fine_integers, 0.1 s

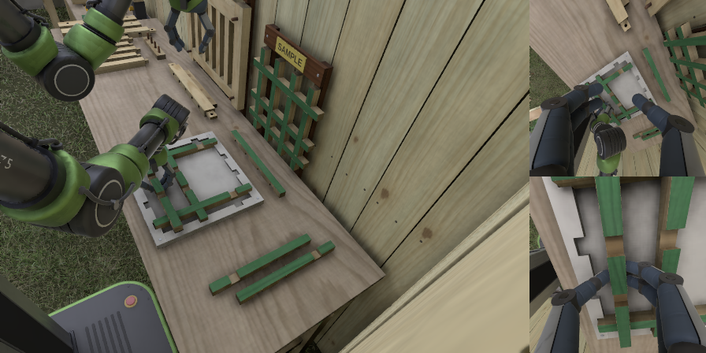R 342 147 35, 4 0 -100, 100 -1 4, 16, tips 0 -17 145, 12 16 146, -12 16 146. L 530 301 343, 0 0 -100, 78 -62 0, 40, tips 0 29 145, 12 -28 147, -12 -28 147. Base. Camera 228 -459 721, 43 53 -73, 84 -53 11
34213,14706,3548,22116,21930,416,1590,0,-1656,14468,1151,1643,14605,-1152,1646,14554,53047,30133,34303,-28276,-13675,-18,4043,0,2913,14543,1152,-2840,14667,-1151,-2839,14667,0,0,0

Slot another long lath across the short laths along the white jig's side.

34387,14492,3085,22119,21932,393,139,0,187,13737,1152,28,13983,-1151,12,13920,53129,30177,34264,-28262,-13668,-14,4048,0,3013,14527,1151,-2850,14617,-1152,-2850,14617,2,18,1
